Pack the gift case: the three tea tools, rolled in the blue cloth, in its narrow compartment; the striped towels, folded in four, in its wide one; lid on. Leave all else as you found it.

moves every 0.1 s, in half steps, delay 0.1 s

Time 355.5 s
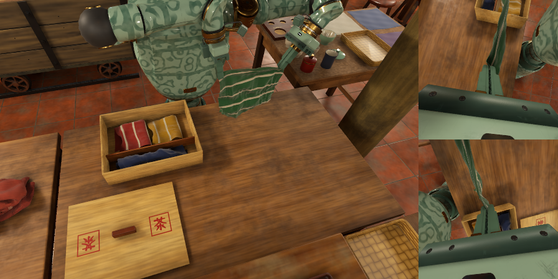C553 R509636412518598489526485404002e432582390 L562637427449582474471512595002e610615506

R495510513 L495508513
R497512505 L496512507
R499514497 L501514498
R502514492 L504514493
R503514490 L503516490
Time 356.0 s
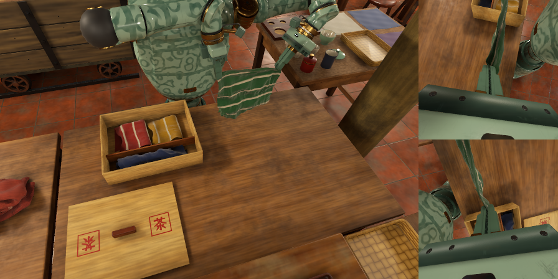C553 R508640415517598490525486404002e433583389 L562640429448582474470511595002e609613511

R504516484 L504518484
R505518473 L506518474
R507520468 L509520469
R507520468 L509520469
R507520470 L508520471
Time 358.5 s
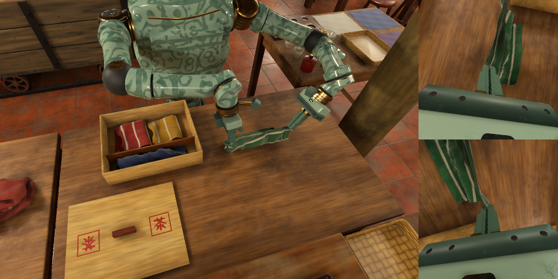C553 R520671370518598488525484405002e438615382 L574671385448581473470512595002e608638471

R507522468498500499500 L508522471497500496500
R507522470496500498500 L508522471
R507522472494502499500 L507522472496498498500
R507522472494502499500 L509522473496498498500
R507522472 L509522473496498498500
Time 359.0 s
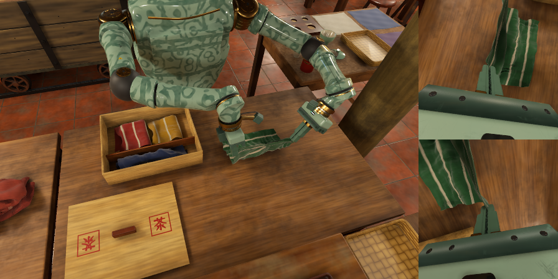C553 R522677362518597487525482405002e441620383 L576677377449581472470514594002e604642464

R506522471496500498500 L507522472495498497500
R505520473494500499500 L506520474
R503510486 L505512485
L502504496
hold
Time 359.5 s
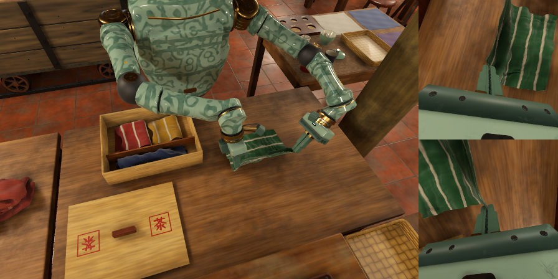C553 R524684355519597482524478406002e444625384 L578684370450581468469518593002e601645459

hold
hold
R498494513 L499492515498498499500
R495490527497500501500 L497486528496498500500
R494486533496500503500 L495484531
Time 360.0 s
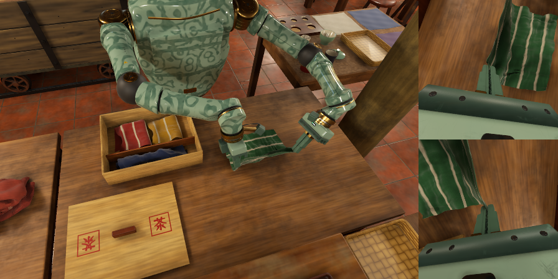C553 R524683356519596482524478406002e444624384 L578683371451581467469518593002e602645460

R495486531496500503500 L495484531498500499500
R494488529496500503500 L494484529498498499500
R493490530496500503500 L494486529496498500500
R493496535495502502500 L494494533496498500500
R494504538492502503500 L494502538495498497500
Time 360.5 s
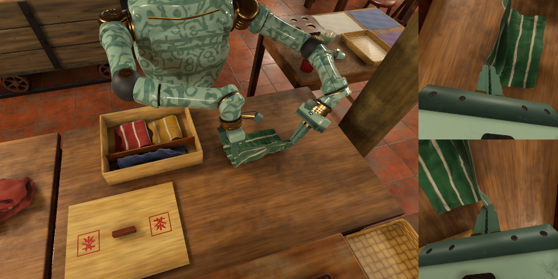C553 R523680363517596478525474407002e441621383 L577680378452580464467521592002e606643470

R494508538492500503500 L493508539495500497500
R494508538492500503500 L493508539494500499500
R492510538494500504500 L493508537494498499500
R492508538492502503500 L493508537495498497500
R493514535490502502500 L493514535493498496500
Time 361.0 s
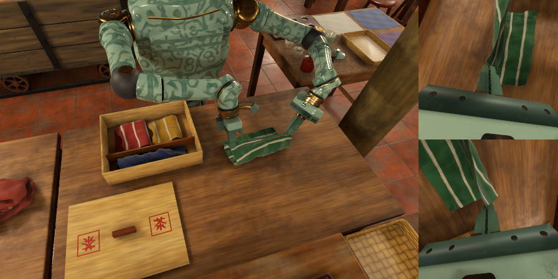C553 R521682374515594471524468409002e442619383 L575682389454579459466527590002e609641483

R493520530490500502500 L495520531492498498500
R493522530490500502500 L496522529492496498500
R493522530488502501500 L495522531491496495500
R494522529487502503500 L493520530491498495500
R494522529489500503500 L493522530492498498500
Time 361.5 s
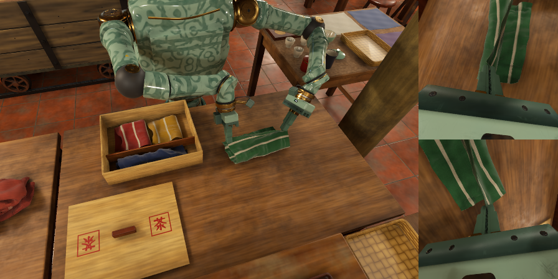C553 R519687383514591461524459412002e445618384 L573687398458577452465535587002e611636494

R495522527491500500500 L495522527492498498500
R495524522490500497500 L495522522493496496500
R494524520490500497500 L496522521493496496500
R494522520492500498500 L496524521493498496500
R494522521492500498500 L496524521493498496500
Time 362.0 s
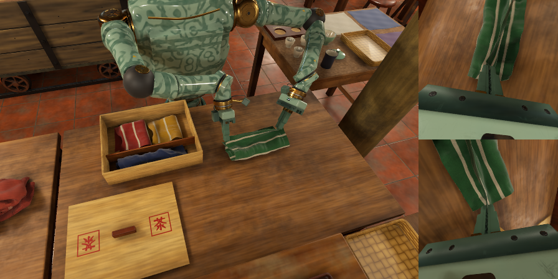C553 R518694390514587452523450416002e450621386 L572693404461574445464542583002e611630501

R494522520492500498500 L496522521493496496500
R496520516492500498500 L496520516493496496500
R496516512494500499500 L496516512495498497500
R497514510496500500500 L497514510496500498500
R497514510496500500500 L497514510496500498500
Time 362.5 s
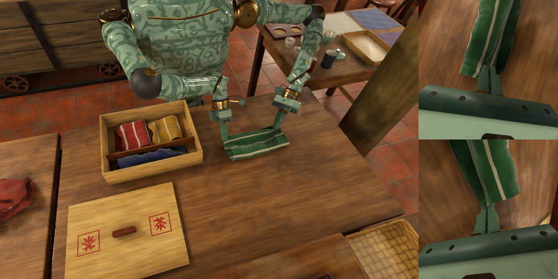C553 R517700394515583446522444420002e453624388 L570700409465572440463549579002e611628503

R496508507
hold
hold
hold
R500500491 L502500501
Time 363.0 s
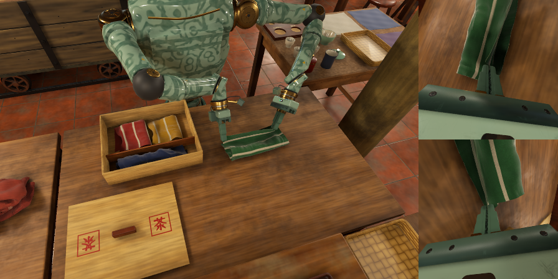C553 R516702396515582445522443421002e454625388 L570701410465571439463550579002e611628504

R500500482
R501500480 L502500501
R500500482500500500510 L504500502500498500510
R498498490500500500507 L504498502501498498507
R499496497498500499512 L502496501501500498506
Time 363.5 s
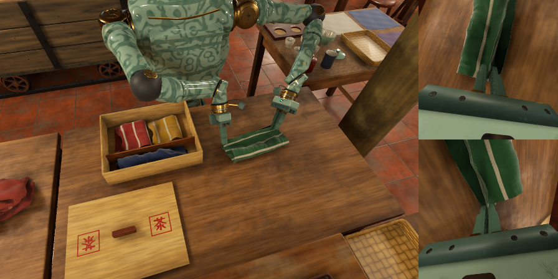C553 R517702392515582445522443421004e453626387 L570702410465571438463550578010e611628504

R500496500 L500494500
R499496502500500500500 L502496501
R498496508504502500500 L505496507503500499500
R495496513506502501500 L509494513505500498500
R494496517506500501500 L510494516507500499500
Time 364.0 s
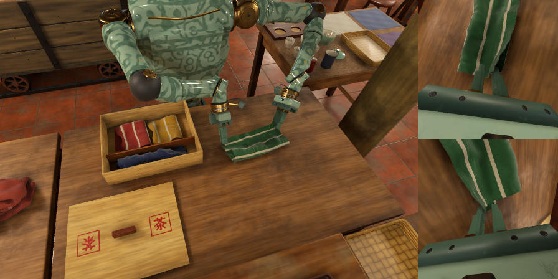C553 R516701393515583446521444420016e452625387 L572701411466572440463549579016e611627504

R495496518508500502500 L510494516507502499500
R495496518507500504500 L511494517505502498500
R495496518508500502500 L512494515507502499500
R495490513511502501500 L512488513511500497500
R495482509513506500503 L511478510513500491503
